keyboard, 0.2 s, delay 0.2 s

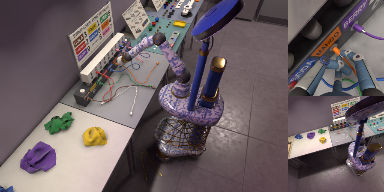R -260 1244 1538, -47 70 54, 81 58 -5, 29, tips 0 29 102, 8 17 148, -11 17 147. Base. Camera 2169, -1 74 67, 100 1 0

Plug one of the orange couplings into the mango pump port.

> a3 r2 w1 x9 index -1 1 1 middle 0 1 1
